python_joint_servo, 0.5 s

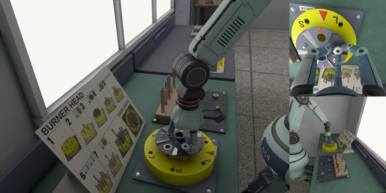R joints -5 14 120 -2 38 -35, 394 32 964, 0 -1 -100, 75 66 0, 21, tips 0 -18 147, 17 9 146, -16 11 147. Torso joints 282. Base. Camera 542 529 1448, -5 -86 -51, -99 9 -5
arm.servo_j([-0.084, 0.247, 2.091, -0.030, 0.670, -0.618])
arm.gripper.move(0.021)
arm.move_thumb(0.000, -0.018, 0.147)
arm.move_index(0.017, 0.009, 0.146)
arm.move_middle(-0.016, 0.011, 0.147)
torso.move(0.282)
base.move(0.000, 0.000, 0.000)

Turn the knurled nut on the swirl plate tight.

arm.servo_j([-0.081, 0.247, 2.092, -0.022, 0.668, 0.484])
arm.gripper.move(0.007)
arm.move_thumb(0.000, -0.009, 0.143)
arm.move_index(0.005, 0.005, 0.141)
arm.move_middle(-0.009, 0.002, 0.141)
